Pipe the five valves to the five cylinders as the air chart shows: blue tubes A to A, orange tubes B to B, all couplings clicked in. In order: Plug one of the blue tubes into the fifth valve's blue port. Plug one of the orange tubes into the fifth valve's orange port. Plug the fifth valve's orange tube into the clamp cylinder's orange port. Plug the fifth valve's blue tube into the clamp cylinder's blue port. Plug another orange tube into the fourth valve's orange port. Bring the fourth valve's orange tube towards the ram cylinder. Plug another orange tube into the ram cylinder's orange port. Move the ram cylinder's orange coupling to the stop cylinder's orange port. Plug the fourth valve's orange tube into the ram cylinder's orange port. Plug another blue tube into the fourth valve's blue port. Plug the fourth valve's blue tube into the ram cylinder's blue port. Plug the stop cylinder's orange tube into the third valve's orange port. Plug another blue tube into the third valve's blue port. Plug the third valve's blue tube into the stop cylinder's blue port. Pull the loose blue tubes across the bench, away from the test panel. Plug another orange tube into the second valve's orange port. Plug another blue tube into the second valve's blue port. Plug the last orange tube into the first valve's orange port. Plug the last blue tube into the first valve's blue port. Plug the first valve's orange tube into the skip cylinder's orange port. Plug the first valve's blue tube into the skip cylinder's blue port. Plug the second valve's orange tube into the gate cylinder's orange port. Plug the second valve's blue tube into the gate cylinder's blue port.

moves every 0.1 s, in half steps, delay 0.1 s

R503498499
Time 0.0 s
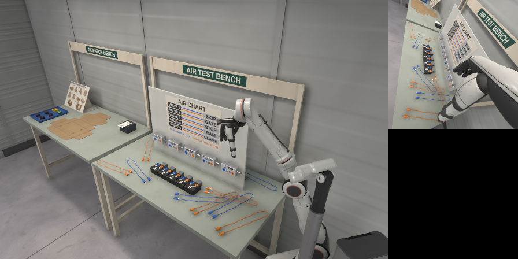C528 R536677541499600500480500598136t521485675i530648677m506649678r482650673l460647646e604696485

Ri499500500m500498500
Ri497500500m500473498r500485502l500497502
Ri494500500m501437479r501441491l502469509
Ri493500499m502423446r502416458l509424494
Rm503444439r503429424l511413454
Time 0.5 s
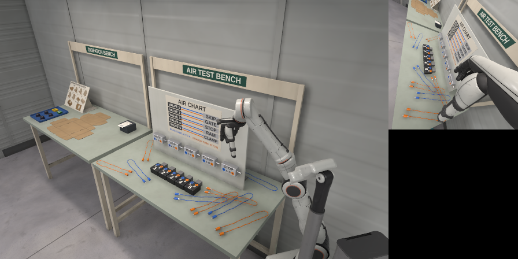C528 R536677541499600500480500598127t521485675i527648677m506617674r482627674l461638650e604696485

Rm502477456r501467433l506445432
Rm501495483r501494465l502484452
Rm500498491r501500492l499503479
Ri499501500m500500494r501501498l501501494
R504500499501496498500t500506501i499496500m500500495l501501495
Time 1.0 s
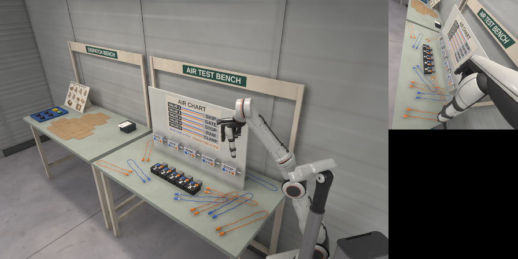C528 R536677541499600500480500598097t521484675i522643678m508562609r486557595l469555588e604696485

R504502499499490496500t500511501i500490500
R505504498498482493500t500513501i500488500
R503508497499474491500t500513500i500489500
R505510498500470489500t500512500i500488500
R507510498498468489500t500513500i500488500
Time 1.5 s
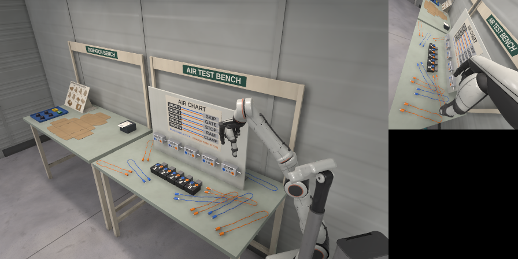C528 R537678541506600500465503593073t522501677i521629678m509562606r486557594l470555585e606695485

R509512499498466489500t500513500i500489500
R511516500497466490500t500512500i500488495
R513516500499466491500t500510499i500488489
R514518503499466491500t500509494i501488482
R516520503496466492500t500510486i502489483
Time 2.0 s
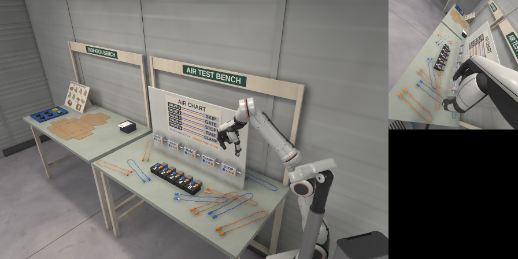C528 R540683541518598502437510577044t522519676i522607670m509562606r486557594l470555585e613693484

R519522507496466492500t500509484i502490490
R522526510498464495500t500503491i501497496
R522528510497464497500t501505491i500497500
R528532512496464499500t501504494
R531534515497466501500i500498500
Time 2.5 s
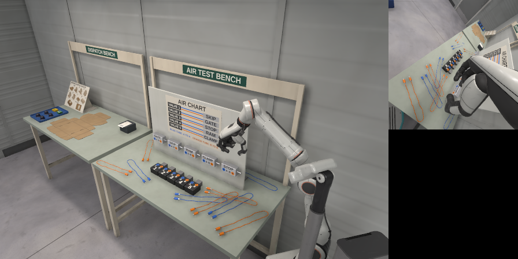C528 R545691543523597506416517551027t522531658i524597657m509562605r486557594l470555585e621690482

R536540517499466504500t501503498
R541548521498466506500t501503500
R551558529498468512500t501504500
R559564536498472518500i500498499m500500499r500500499
R566570541500478523500t500504498i501495498m500500496r500500496l500501497
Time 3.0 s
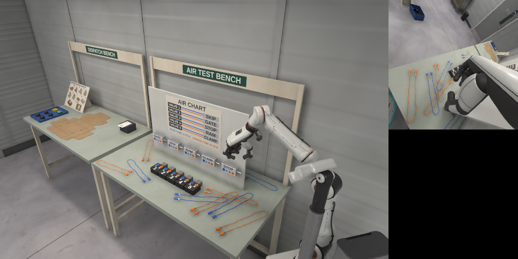C528 R555704550515598510403512522021t524536655i524596657m509562605r486557594l470555585e633688474

R569574546503486527500t500500499i500499500m501500500r500500499l501500500
R571574546507494528500t500500501i500501501m500500502r500500501l500500501
R571572546509502529500t500499501
R569572546511508527500
R567572545514514526500
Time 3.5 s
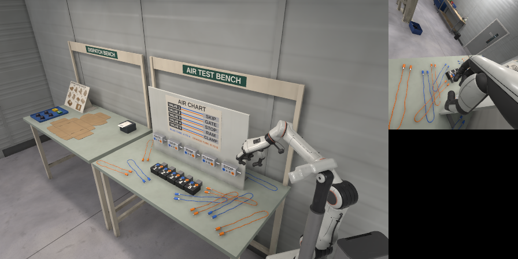C528 R571724563488598516402486513019t524538655i524595657m509562605r486557594l469556585e641689459

R565570544515518524500l501500500
R562566546515520522500
R562566547517524519500
R561568549516526514500
R558564551515526512500
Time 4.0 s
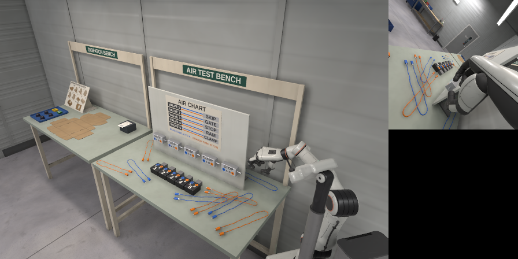C528 R588743577471590534412462527019t524537655i524595657m509562606r486557594l470556585e637691449

R556564556514526509500
R552564563511526506500
R546562567509524503500
R541558576508520501500
R531552585504516499500
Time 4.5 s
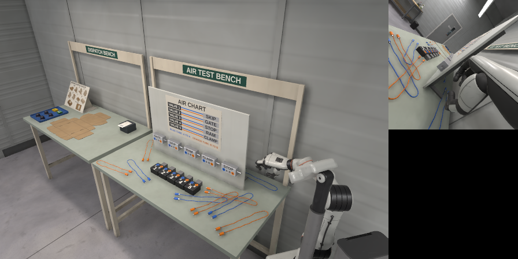C528 R602760595474583549423451542019t524537655i524595657m509562606r486557594l470556585e635690455

R518542585503512499500
R506532579
R499520561
R494510547
R491504531502500501500
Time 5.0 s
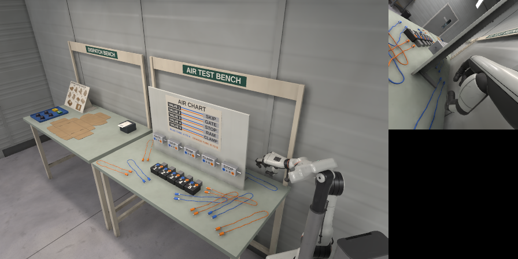C528 R607770615478583551426452547019t524537655i524595657m509562606r486557594l470556585e638688476

R492498516
R494496506
hold
hold
R498498499
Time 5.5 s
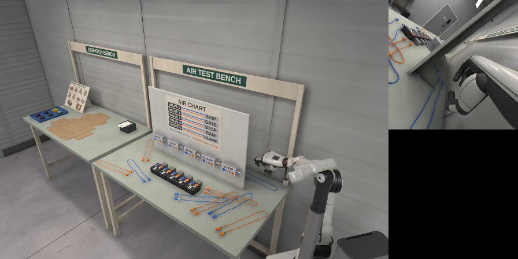C528 R606770618477583551426451546019t524537655i524595657m509562606r486557594l470556585e638689481

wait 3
R501498498
hold
hold
R501498498
B498502499
B494507495
B489513490
B483520485
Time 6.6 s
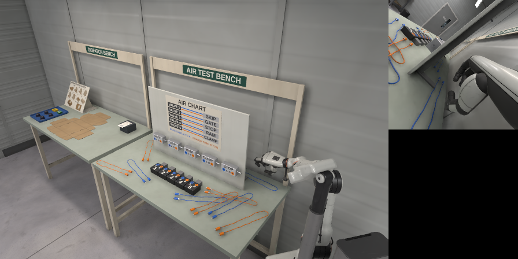C528 R606770617478583551427451547019t524537655i524595657m509562606r486557594l470556585e637689480

B478527481
B473534477
B469539473
B465543469
B462547466
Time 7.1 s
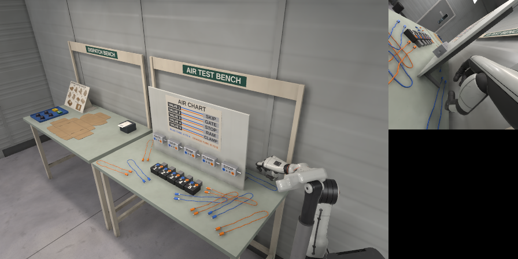C528 R606770604481583553430451552019t524537655i524595657m509562606r486557594l470556585e626689465

R499496498500500500500 B460550465
B458552463
B457553462
R500500498 B457555461
B458554462
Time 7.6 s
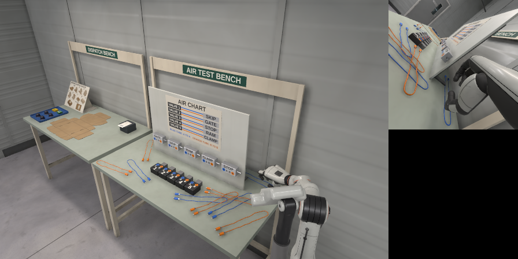C528 R603769578489583555439451562019t524537655i524595657m509562606r486557594l470556585e604689440

B458553462
B460550464
B462547466
B465543469
B468539472
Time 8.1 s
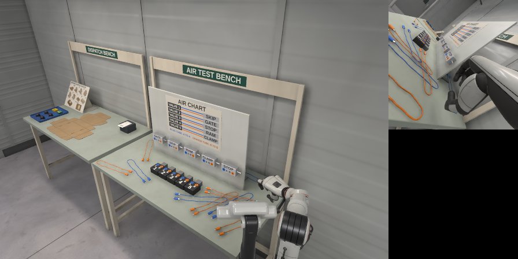C528 R596770556497583556448451570019t524537655i524595657m509562606r486557594l470556585e579689418

B472534476
B478527481
B483521484
B488515489
B493508495
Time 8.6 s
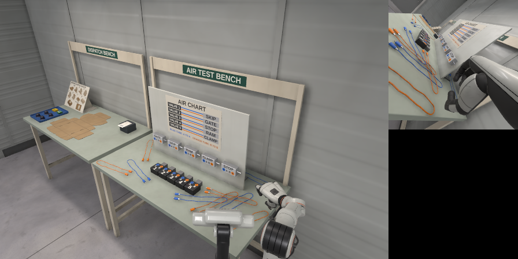C528 R591770544501583556453451574019t524537655i524595657m509562606r486557594l470556585e561689407

B498503498
B501504499
B502509498
B502514496
B502519495
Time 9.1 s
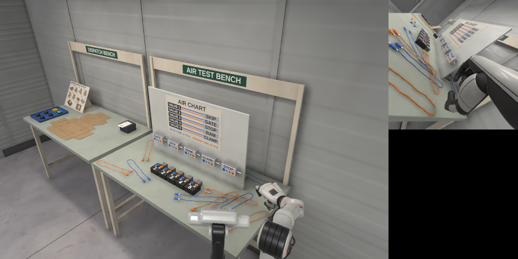C528 R590770544502583556454451574019t524537655i524595657m509562606r486557594l470556585e558689406

B502524494
B503528493
B504533491
B505538490
B505542489
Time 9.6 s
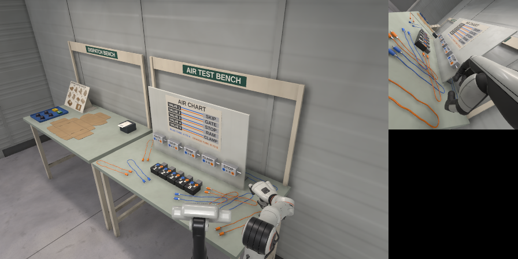C528 R580770548504583556456451576019t524537655i524595657m509562606r486557594l470556585e546689411

B506545488
B506549487
B507553486
B507557485
B508559484
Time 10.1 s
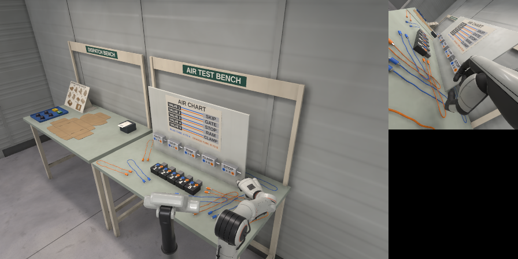C528 R563770557506583556460451578019t524537655i524595657m509562606r486557594l470556585e523689421

B508563483
B509566483
B509568482
B509568482
B509570482
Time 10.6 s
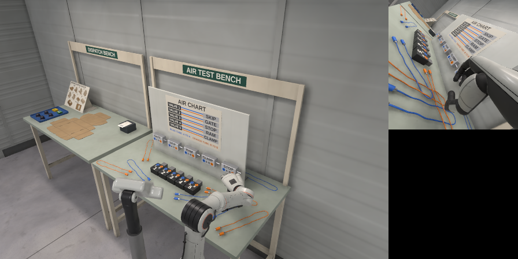C528 R544770568510583555465451580019t524537655i524595657m509562606r486557594l470556585e494689436

B509571481
B510574480
B510574480
B510575480
B510575480
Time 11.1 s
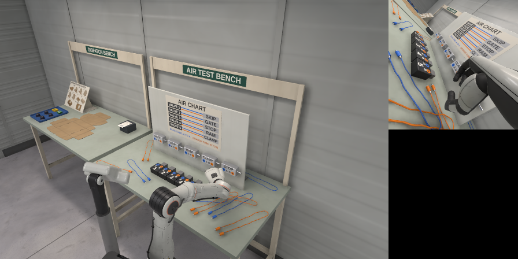C528 R519770585514583554471451582019t524537655i524595657m509562606r486557594l470556585e461689455

B510575480
B510574481
B510573481
B509572481
B509570481
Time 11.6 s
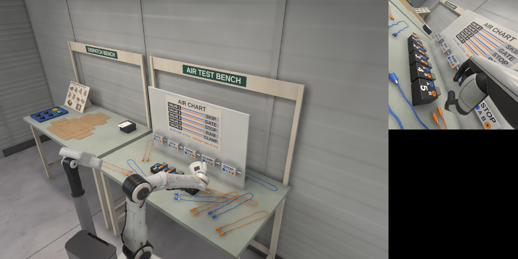C528 R497770602518583553477451584019t524537655i524595657m509562606r486557594l470556585e430689478

B509569482
B509568482
B508565483
B508561484
B508557485
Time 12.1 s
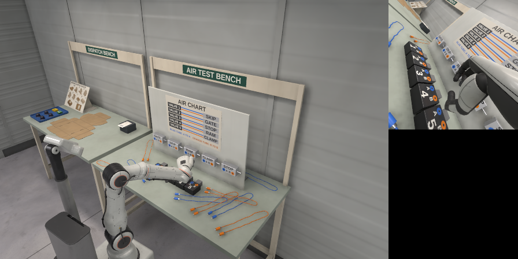C528 R477770620522583552483451586019t524537655i524595657m509562606r486557594l470556585e402689500

B507556485
B506551486
B506547487
B506545488
B505540490
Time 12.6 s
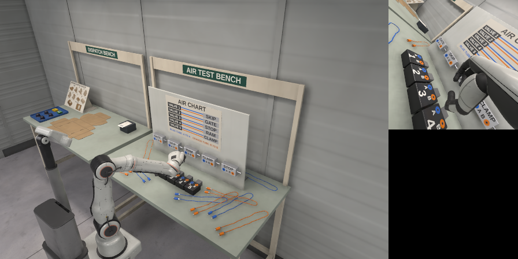C528 R464770634524583550488451586019t524537655i524595657m509562606r486557594l470556585e381689519

B504535491
B504531492
B503527492
B503522494
B502517496
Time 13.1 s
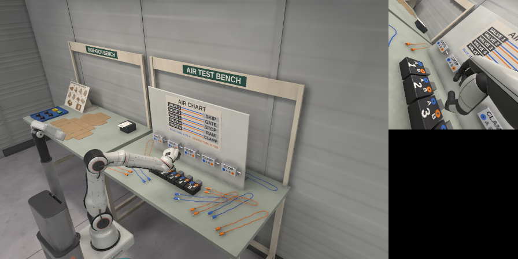C528 R456770643526583549490451587019t524537655i524595657m509562606r486557594l470556585e369689532

B502512497
B501507498
hold
hold
hold
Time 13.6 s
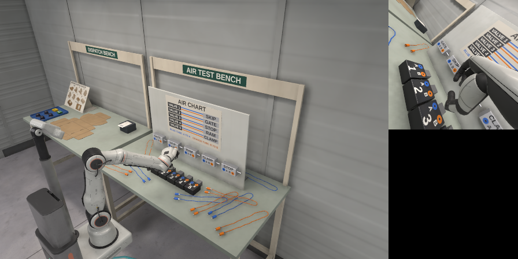C528 R454770646526583549491451587019t524537655i524595657m509562606r486557594l470556585e365689536

hold
R500498496t500501500i500499500
R507498481
R514500463499502503500t501506499i501494498m500500498r500500498l500500498
R521502444498506508500t500502500i500497500m500501500r500499500l501500500
R523504436496508512500t500503499i500496499m500500499r500500499l500500499
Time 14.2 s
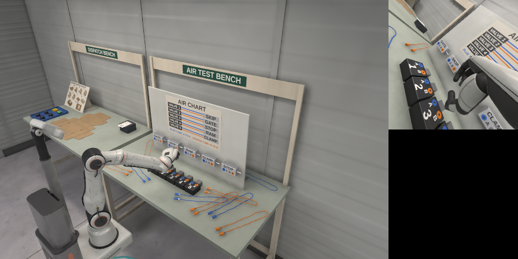C528 R455770641526583549492451587017t524539654i524594656m509562605r486557594l470556584e365689535

R520506435494512516500t500509497i501491497m500500497r500501497l500501497
R518510439492514521500t500499500i500499500m500500501r500500501l500500501
R516510443492516524500t501503499i501495498m500500499r500500499l501500499
R517512444491518523500t500496502i499505502m500500503r500500503l500500502
R516512443489518524500r500500501l500500501
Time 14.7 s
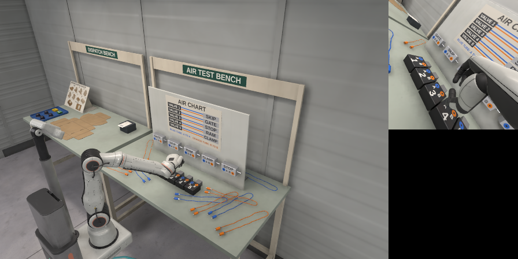C528 R460772624517589543510455589010t525544653i525588655m509562604r486557593l470556584e363689533

R516512440489516524500
R518514439492516524500
R516514440492518524500
R517514437489518524500
R515514438489516524500
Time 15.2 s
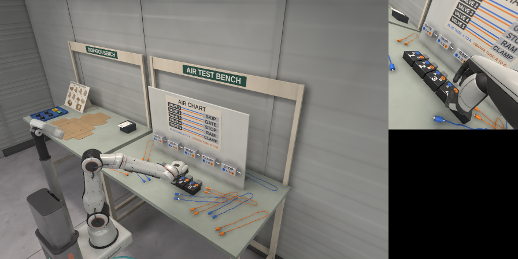C528 R464777608502594535533467588012t524542654i525591656m509561605r486557594l469556585e364689532

R515514438489516524500
R515514441491518523500
R515514441492518524500
R513516446492516524500
R514522451491514523500
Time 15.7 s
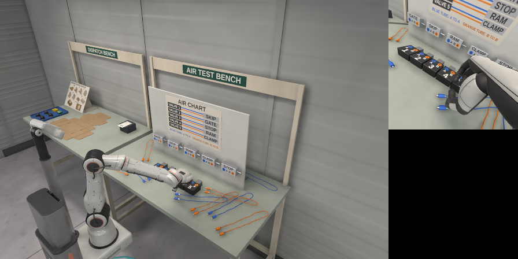C528 R467781591486595529553483583012t524542654i525591656m509561605r486557594l469556585e368689532

R511530458490514521500
R509540466492512517500
R506546475495508510500
R503544486496504505500
R498536494
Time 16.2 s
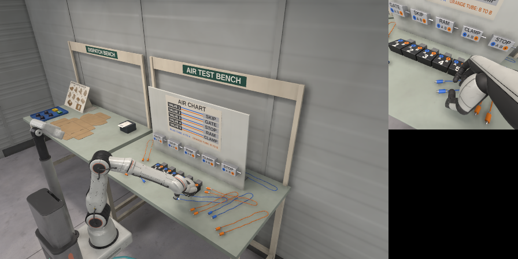C528 R469789581473593525564498577012t524542654i525591656m509561605r486557594l469556585e376691531

R497524499
R497512499500500500500
hold
R500500500
hold
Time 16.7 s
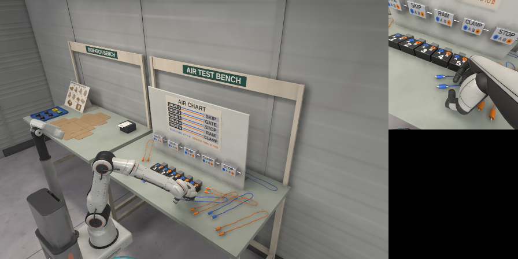C528 R469796580471592525564500577012t524542654i525591656m509561605r486557594l469556585e379691531

hold
R486500509
R474504519499500498500
R469510522
R474516519
R483522513
